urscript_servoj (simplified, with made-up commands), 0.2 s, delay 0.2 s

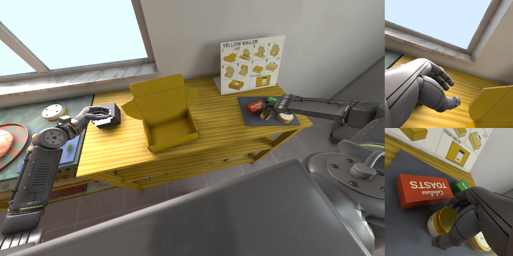R joints 65 83 -103 89 37 -37 86, 439 -567 47, 0 0 -100, 74 -67 0, 62, tips 13 2 104, 18 77 105, 3 77 105, -10 78 102, -23 78 90. L joints 12 42 -9 100 75 -40 40, 566 232 188, 22 -85 -47, -97 -25 0, 22, tips 13 -22 105, 18 -57 105, 3 -57 105, -11 -57 102, -23 -59 92. Torso joints 797. Base. Head -17 58. Camera 119 -21 632, 50 -15 -85, -29 -96 0
right: servoj([1.1289, 1.4560, -1.7913, 1.5589, 0.6524, -0.6393, 1.5047])
right: rq_move(59)
right: set_thumb([0.013, 0.002, 0.104])
right: set_index([0.018, 0.077, 0.105])
right: set_middle([0.003, 0.077, 0.105])
right: set_ring([-0.010, 0.078, 0.102])
right: set_little([-0.023, 0.078, 0.090])
left: servoj([0.2026, 0.7413, -0.1603, 1.7483, 1.3143, -0.7034, 0.6904])
left: rq_move(185)
left: set_thumb([0.013, -0.022, 0.105])
left: set_index([0.018, -0.057, 0.105])
left: set_middle([0.003, -0.057, 0.105])
left: set_ring([-0.011, -0.057, 0.102])
left: set_little([-0.023, -0.059, 0.092])
set_torso([0.797])
set_base([0.000, 0.000, 0.0000])
set_head([-0.2956, 1.0129])

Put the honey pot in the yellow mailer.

right: servoj([1.1310, 1.4563, -1.7934, 1.5592, 0.6525, -0.6395, 1.5044])
right: rq_move(94)
right: set_thumb([0.013, 0.008, 0.104])
right: set_index([0.018, 0.073, 0.105])
right: set_middle([0.003, 0.072, 0.105])
right: set_ring([-0.010, 0.073, 0.102])
right: set_little([-0.023, 0.070, 0.091])
left: servoj([0.2032, 0.7409, -0.1608, 1.7472, 1.3146, -0.7036, 0.6898])
left: set_ring([-0.011, -0.057, 0.103])
set_base([0.000, 0.000, -0.0004])
set_head([-0.2982, 1.0109])
